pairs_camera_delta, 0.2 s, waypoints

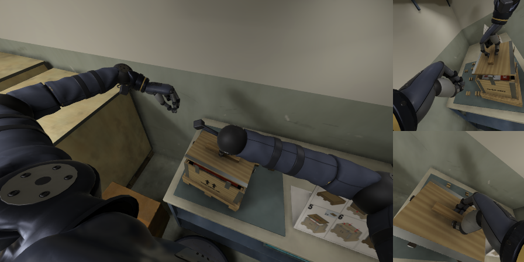R 104 78 569, -12 65 75, 50 -61 61, 19, tips 15 29 124, 23 63 126, 6 63 125, -10 43 56, -22 42 51. L -96 -91 617, 36 71 60, -93 33 16, 0, tips 15 -43 124, 24 -51 125, 6 -51 125, -10 -41 61, -22 -41 55. Base. Camera 734, 0 -67 -74

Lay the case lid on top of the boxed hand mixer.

R: position x=+0 y=+10 z=+10 rotation rx=-0.4 ry=-0.1 rz=+0.0 grip=-15 thumb thumb_x=+1 thumb_y=+15 thumb_z=-4 index index_x=-1 index_y=-8 index_z=-3 middle middle_x=+0 middle_y=-6 middle_z=-2 ring ring_x=+0 ring_y=+0 ring_z=+0 little little_x=+0 little_y=+0 little_z=+0 | L: position x=+0 y=+0 z=-1 thumb thumb_x=+0 thumb_y=-4 thumb_z=-1 index index_x=-1 index_y=+3 index_z=-1 middle middle_x=+0 middle_y=+2 middle_z=-1 ring ring_x=+0 ring_y=+0 ring_z=+0 little little_x=+0 little_y=+0 little_z=+0 | base forward=+0 left=+0 turn_left=+0.0
